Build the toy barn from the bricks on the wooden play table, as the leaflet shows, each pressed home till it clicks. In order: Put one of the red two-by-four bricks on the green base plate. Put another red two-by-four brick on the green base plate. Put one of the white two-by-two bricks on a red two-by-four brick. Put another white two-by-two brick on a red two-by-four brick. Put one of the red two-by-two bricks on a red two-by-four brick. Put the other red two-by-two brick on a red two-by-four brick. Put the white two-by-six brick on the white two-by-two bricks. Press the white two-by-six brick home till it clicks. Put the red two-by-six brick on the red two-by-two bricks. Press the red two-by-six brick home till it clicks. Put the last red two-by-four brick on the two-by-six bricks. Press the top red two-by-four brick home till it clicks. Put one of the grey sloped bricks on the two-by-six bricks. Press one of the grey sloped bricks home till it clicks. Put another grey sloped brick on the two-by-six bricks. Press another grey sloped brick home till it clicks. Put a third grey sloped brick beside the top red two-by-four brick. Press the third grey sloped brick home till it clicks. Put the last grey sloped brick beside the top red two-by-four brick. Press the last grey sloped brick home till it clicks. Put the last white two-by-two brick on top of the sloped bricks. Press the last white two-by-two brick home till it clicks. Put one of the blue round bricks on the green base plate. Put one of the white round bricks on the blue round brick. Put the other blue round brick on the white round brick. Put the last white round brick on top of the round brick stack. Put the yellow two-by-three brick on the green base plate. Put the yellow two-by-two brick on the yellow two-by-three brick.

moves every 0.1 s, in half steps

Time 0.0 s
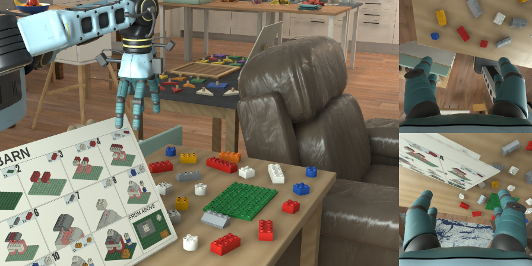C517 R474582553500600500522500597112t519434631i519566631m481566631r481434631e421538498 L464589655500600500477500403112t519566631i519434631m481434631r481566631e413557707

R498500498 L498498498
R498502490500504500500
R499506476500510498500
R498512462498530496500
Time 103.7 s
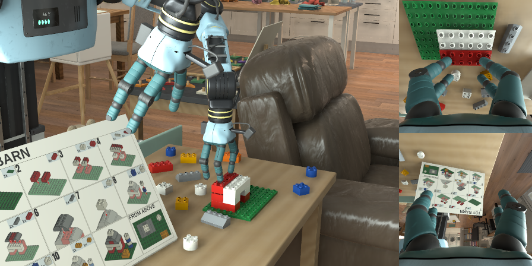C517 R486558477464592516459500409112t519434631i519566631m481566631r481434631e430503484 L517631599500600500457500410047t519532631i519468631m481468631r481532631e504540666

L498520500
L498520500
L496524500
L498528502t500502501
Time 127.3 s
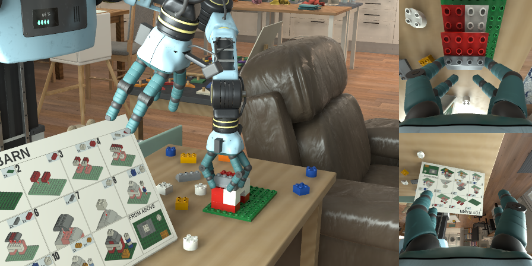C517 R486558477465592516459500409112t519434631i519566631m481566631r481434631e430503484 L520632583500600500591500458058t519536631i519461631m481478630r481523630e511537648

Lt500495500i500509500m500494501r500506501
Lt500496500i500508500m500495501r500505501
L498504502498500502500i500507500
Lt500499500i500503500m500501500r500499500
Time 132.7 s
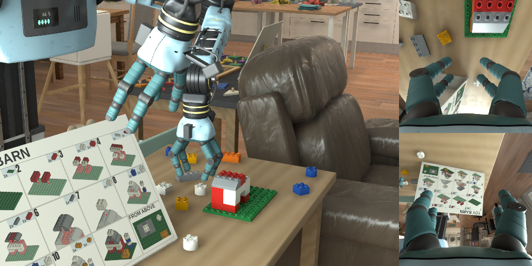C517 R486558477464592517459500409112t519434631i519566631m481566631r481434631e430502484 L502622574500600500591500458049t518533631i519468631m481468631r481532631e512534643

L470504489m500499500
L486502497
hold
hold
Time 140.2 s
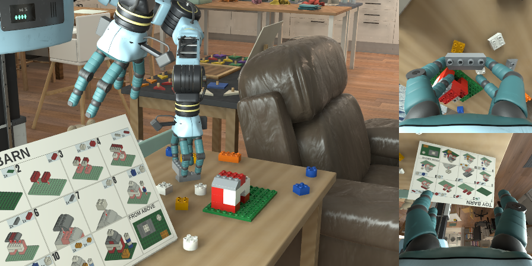C517 R467558496464592517459500409112t519434631i519566631m481566631r481434631e411502504 L500626598500600500460500592058t519537631i519463631m481472631r481526630e489545669

L625468533500400500500t500483497i500528494m500516495r500484495
L623470533500404498500t500482497m500509498r500492498
L615476531500418498500t500486499i500522497m500496502r500504502
L601488528500436498500t500489499i500518498m500490503r500510504
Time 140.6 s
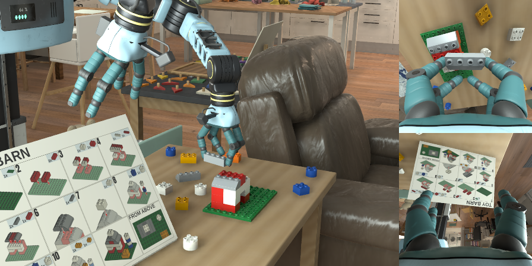C517 R467558497465592516459500409112t519434631i519566631m481566631r481434631e411502504 L518622603499600500421500562057t519536631i519462631m481487627r481511626e489543670

L569508521500460498500t500491499i501515498m500488503r500512503
L538524512t500493499i501513499m500489502r500510502
L512528504t500494499i501511499m500492501r500508501
L502520502t500494500i501510499m500494501r500506501
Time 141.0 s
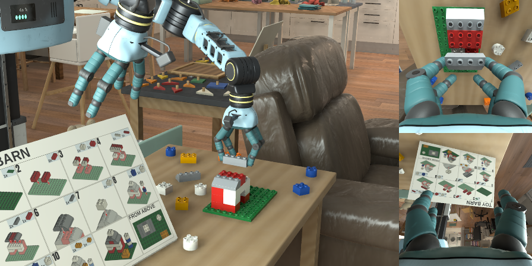C517 R467558497464592516459500409112t519434631i519566631m481566631r481434631e411502504 L530623606499600500409499542059t519537631i519462631m481475630r481523630e490544667

L498510500t500493500i501512499m500498501r500502501
Lt500490499i501517498m500504499r500496499
Lt500486498i501521497m500510498r500490498
Li501522497
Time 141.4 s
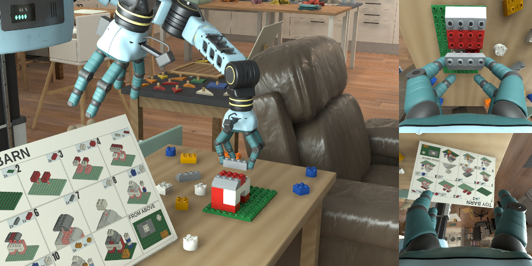C517 R467558497464592517459500409112t519434631i519566631m481566631r481434631e411502504 L530625606500600500409500542058t519536631i519462631m481475630r481523630e489545666

Lt500488498i501520497m500504499r500496499
Lt500490499i501516498m500497501r500503501
Lt500492499i501513498m500494501r500506501
Lt500493500i501512499m500492502r500508502
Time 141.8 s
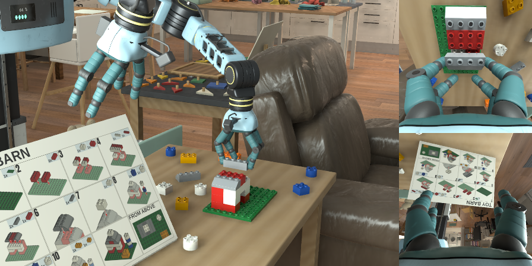C517 R467558497464592517459500409112t519434631i519566631m481566631r481434631e411502504 L530625606500600500409500542058t519536631i519462631m481477630r481521629e489545666

Lt500494500i501510499m500493501r500507501
Lt500495500i501510500
Lt500492499i501513499m500501500r500499500
Lt500488499i501519498m500507499r500493499
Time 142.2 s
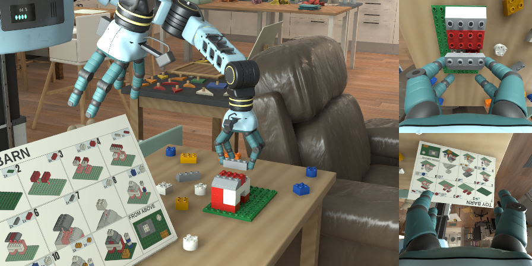C517 R467558497464592517459500409112t519434631i519566631m481566631r481434631e411502504 L530625606500600500409500542059t519537631i519462631m481471631r481527630e489545666

Lt500485498i501524496m500512498r500488498
Lt500486498i501522496m500509498r500491498
Lt500489498i502519497m500502499r500498499
Lt500492499i502514498m500494501r500506501
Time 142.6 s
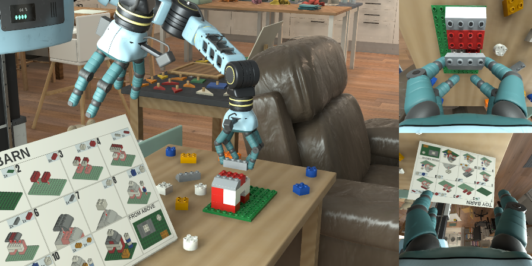C517 R467558497464592517459500409112t519434631i519566631m481566631r481434631e411502504 L530625606500600500409500542058t519536631i519462631m481481629r481517629e489545666

Lt500493500i502512499m500491502r500509502
Lt500494500i502510499m500491502r500509502
Lt500494500i502509499
Lt500492499i502512499m500499500r500501500
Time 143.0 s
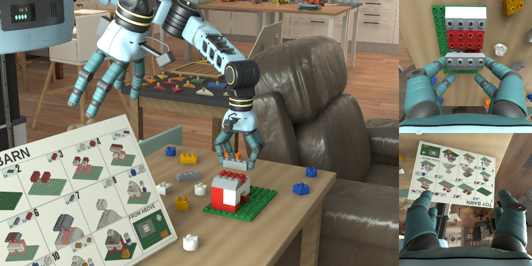C517 R467558497464592517459500409112t519434631i519566631m481566631r481434631e411502504 L530625606500600500409500542059t519537631i519462631m481472631r481526631e489545666

L496500502t500489499i502518498m500506499r500494499
L496508500t500486498i502522497m500510498r500490498
L496516500t500487498i502521497m500508498r500492498e503502488
L496520500t500489498i502518497m500502499r500498499
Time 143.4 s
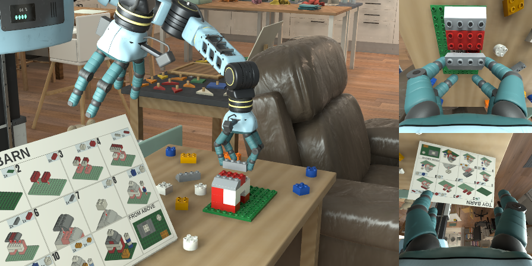C517 R467558497464592517459500409112t519434631i519566631m481566631r481434631e411502504 L530627606500600500409500542058t519536631i519462631m481479629r481519629e489545666

L496520500t500491499i502515498m500496501r500504501
L496516498t500493499i502512498m500493501r500507501
L494514498t500494500i502511499m500493502r500507502
L496510498i502510499m500494501r500506501
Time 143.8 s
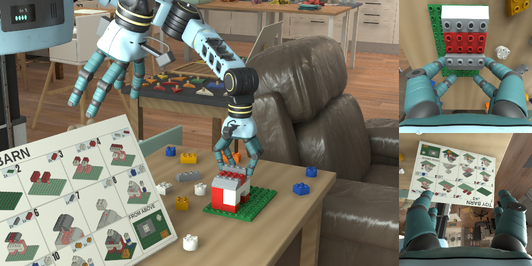C517 R467558497464592517459500409112t519434631i519566631m481566631r481434631e411502504 L529630605500600500409500542059t519537631i519462631m481474630r481524630e489546665

L496508500t500493499i502512499m500498500r500502500
L498506500t500490499i502516498m500503499r500497499
L498506500t500487498i502520497m500508498r500492498
L498506500i502521496m500508498r500492498
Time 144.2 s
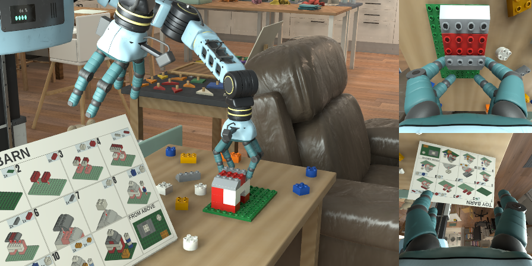C517 R467558497464592517459500409112t519434631i519566631m481566631r481434631e411503504 L529631605500600500409500542058t519536631i519462631m481475630r481524630e489547664

L498508500i502519497m500505499r500496499
L498508500t500491499i502516498m500499500r500502500
L498508502t500492499i502513498m500495501r500505501
Lt500493500i502511499m500493502r500507502
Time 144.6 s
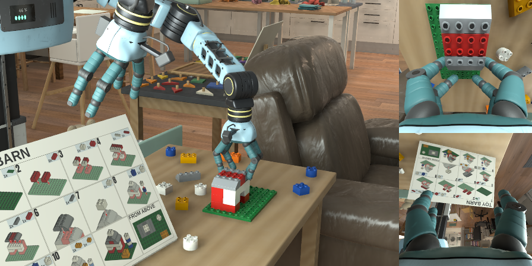C517 R467558497465592517459500409112t519434631i519566631m481566631r481434631e411503504 L529632605500600500409500542058t519537631i519462631m481477629r481522629e489547663

Lt500494500i502510500m500493502r500506502
Li502511500r500504501
Lt500492500i502514499m500501500r500499500
Lt500489499i502518498m500506499r500494499
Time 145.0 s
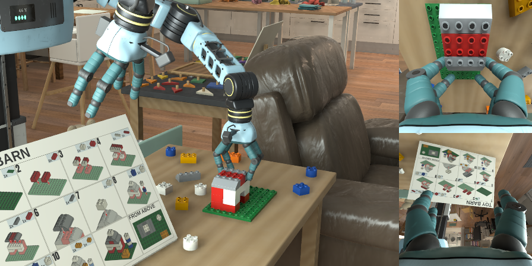C517 R467558496464592517459500409112t519434631i519566631m481566631r481434631e411503504 L529633605500600499409500542059t519537631i519462631m481471631r481527631e489547663

Lt500490499i502515498
Lt500497500i501506500m500501500r500499500
Lt500501500i500499500m500495501r500505501
Lt500504500i500497500m500492501r500508501
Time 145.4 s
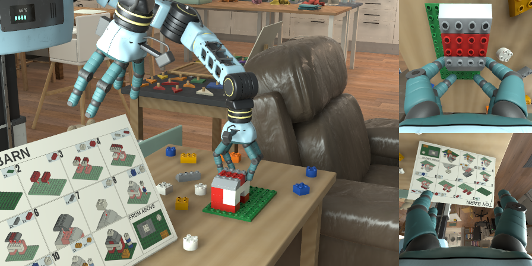C517 R467558496465592517459500409112t519434631i519566631m481566631r481434631e411503504 L529633605500600500409500542061t519538631i519461631m481473631r481525630e489547663

Lt500505500i500495500m500491500r500509500
Lt500509500i500491500m500484500r500517500
Lt500504500i500494500r500515500
Li500499500
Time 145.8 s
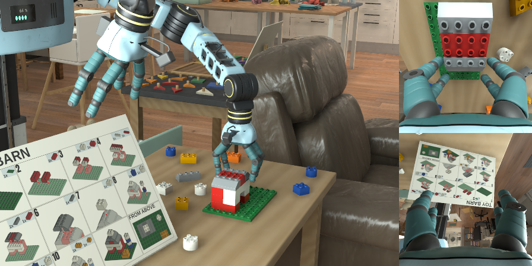C517 R467558497464592517459500409112t519434631i519566631m481566631r481434631e411503504 L529633605500600500409500542075t519545631i519454631m481459631r481540631e489548663

L498494500
L498470500
L498444500
L500444504
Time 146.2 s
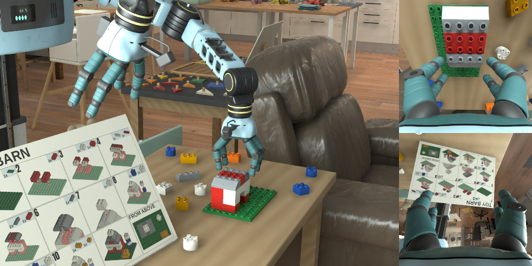C517 R467558496464592517459500409112t519434631i519566631m481566631r481434631e411503504 L529628605500600500409500542073t519544631i519455631m481456631r481543631e489546665

L500466506t500497500i500504500m500502500r500498500
L502488508t500495500i500507500m500508500r500491500
L502498506t500497500i500503500m500502500r500498500
L502500506t500494500i500509500m500510500r500490500
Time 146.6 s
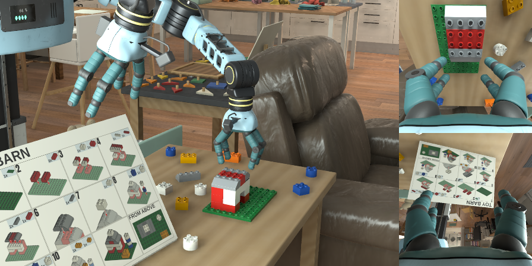C517 R467558497464592517459500409112t519434631i519566631m481566631r481434631e411503504 L530625606500600500409500542064t519541631i519460631m481461631r481539631e490545667

Lt500501500i500499500m500498500r500502500
Lt500501500
Lt500495500i500505500m500505500r500495500
Lt500488500i500512500m500512500r500488500
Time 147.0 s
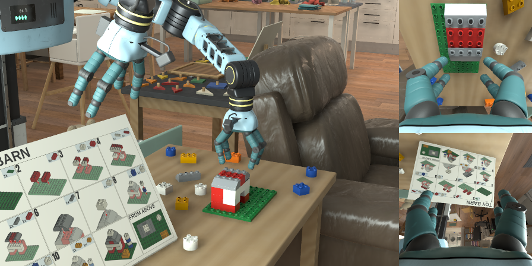C517 R467558497464592517459500409112t519434631i519566631m481566631r481434631e411503504 L530626606500600500409500542058t519537631i519463631m481463631r481536631e490545667

Lt500488500
Lt500488500i500512500m500512500r500488500
Lt500488500i500513500m500512500r500488500
Lt500493498i500512497m500512497r500489497
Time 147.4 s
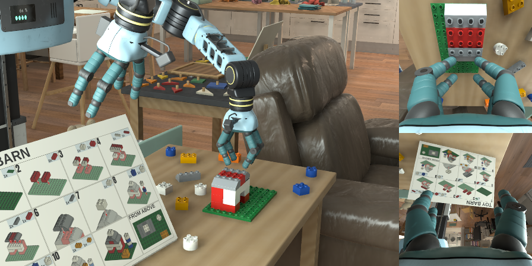C517 R467558497464592517459500409112t519434631i519566631m481566631r481434631e411503504 L530626606500600500409500542027t519521631i519478632m481478631r481521631e490545667

Lt500497500i500504500m500504500r500497500
Lt500493498i500511497m500510497r500491497
Lt500483494i500524489m500523490r500477490
Lt500498500i500503500m500503500r500498500
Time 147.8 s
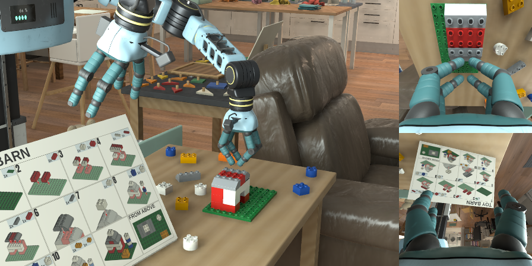C517 R467558497464592517459500409112t519434631i519566631m481566631r481434631e411503504 L530626606500600500409500542006t519513629i519490628m481490628r481511628e490545667

Lt500505502i500492503m500493503r500507503
L498506500
L498514500
L498520500t500501501
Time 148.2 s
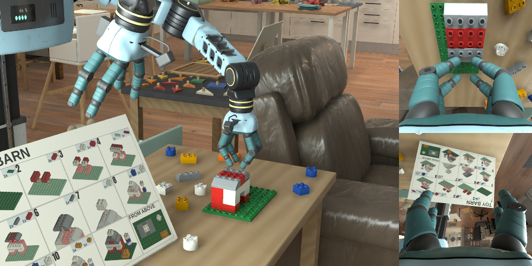C517 R467558497464592517459500409112t519434631i519566631m481566631r481434631e411503504 L530627606500600500409500542018t519517631i519483631m481484631r481517630e490545666

L498522502r500501501
L496522502
L496526502
L498526502i500499501
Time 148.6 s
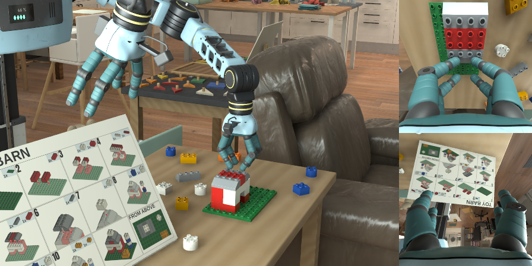C517 R466557497465592517459501409112t519434631i519566631m481566631r481434631e411503504 L530628606500600499409501542017t519516630i519483630m481483631r481518631e489546666

Lt500501501
hold
hold
L498510502t500505502i500496502m500497501r500502500
L496500502i500495502m500497500
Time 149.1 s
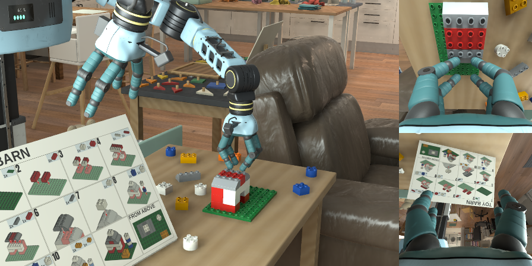C517 R466558497465592517459501409112t519434631i519566631m481566631r481434631e412503504 L530628606500600498409500542017t519517630i519483630m481483631r481518631e489546666

L496496502t500506502r500502500
L496490502t500507502i500494502
L496480502t500506501i500494501
L492466506502498498500t500509500i500492500m500495500r500505500
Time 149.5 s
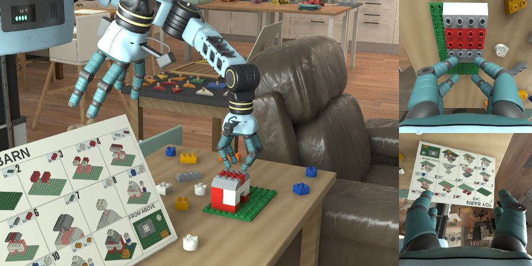C517 R467558496464592517459500409112t519434631i519566631m481566631r481434631e411503504 L530627606500600500409500542028t519523632i519478632m481480631r481520631e489546667

L473458527500488500500t500515499i500484499m500483500r500517500
L450460552500476500500t500524499i500475499m500472500r500528500e493472572
L423484581500454500500m500476500
L402508600500434500500
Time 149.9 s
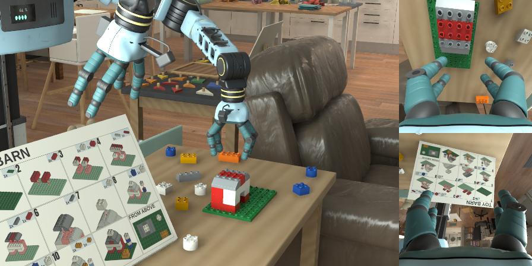C517 R467558496464592517459501409112t519434631i519566631m481566631r481434631e411502504 L525621611501600500406501534065t519542632i519460632m481461632r481538632e488542678

L391528610500422502500r500507499
L389534609500418502500
L398532602500422502500
L406530592500430502500i500499500
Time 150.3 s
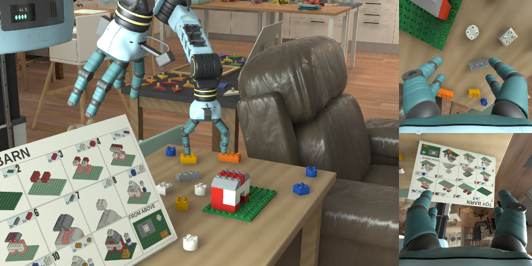C517 R467558497464592517459500409112t519434631i519566631m481566631r481434631e411502504 L506626631501600500401501486080t519549631i519452631m481451631r481549631e480538695

L425532573500446502500
L444536556500464502500
L465536533500480502500
L481532517
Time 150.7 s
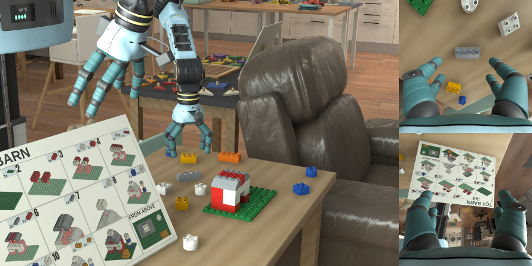C517 R467558497464592517459500409112t519434631i519566631m481566631r481434631e411502504 L496631640501600500407501463081t519549631i519451631m481451631r481549631e475536703

L492522506
hold
hold
hold
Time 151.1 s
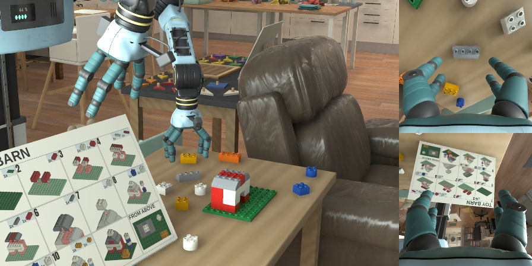C517 R467558497464592516459500409112t519434631i519566631m481566631r481434631e411502504 L495635642500600500408500461081t519549631i519451631m481451631r481549631e475537702

hold
L496510500
L496524500
L496542500
L496552500e509526476
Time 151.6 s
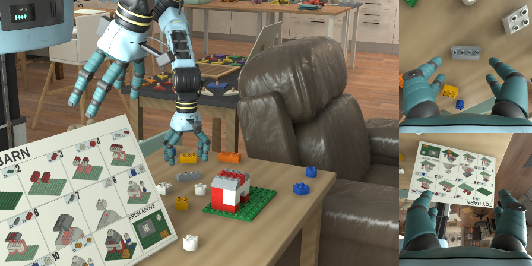C517 R467558497464592516459500409112t519434631i519566631m481566631r481434631e411502504 L495638642500600500408500461081t519549631i519451631m481451631r481549631e475539701

L496554498
L496546498t500496500i500504500m500504500r500496500
L496536500t500493500i500511500m500511500r500489500
L498524500t500496500i500504500m500504500r500495500
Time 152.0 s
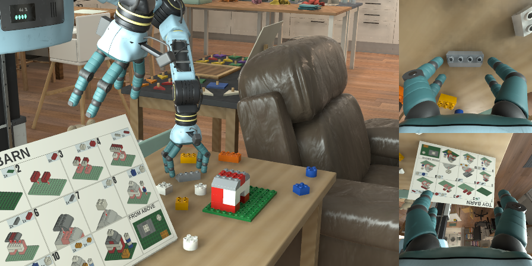C517 R467558497464592516459500409112t519434631i519566631m481566631r481434631e411502504 L494647641500600500408500461074t519545631i519455631m481455631r481545631e476543698

L498514502t500488500i500512500m500512500r500488500
Lt500492500i500511500m500511500r500489500
Lt500480497i500530494m500529494r500470494
Lt500499500i500502500m500502500r500498500
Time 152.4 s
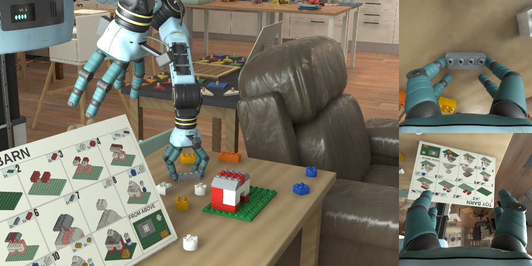C517 R467558497464592517459500409112t519434631i519566631m481566631r481434631e411502504 L494649641500600500408500461058t519537631i519463631m481470631r481530631e476544697

Lt500486498i500521497m500514497r500486497
L498496500t500476495i500536490m500522492r500478492
L498482500t500478495i500533491m500521492r500479492
L500464496500502500500t500484497i500525494m500505498r500495498
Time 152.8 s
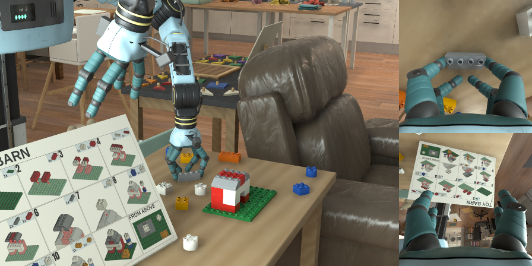C517 R467558497464592517459500409112t519434631i519566631m481566631r481434631e411502504 L494648641500600500408500461057t519536631i519463631m481491625r481509625e476543697

L507444484500518500500t500489499i500518497m500489504r500511504
L513434471500540500500t500492499i500514498m500483506r500517506
L516442461500564500500t500495500i500510499m500484505r500516505
L518458459502580500500t500496500i500508499m500488503r500513503
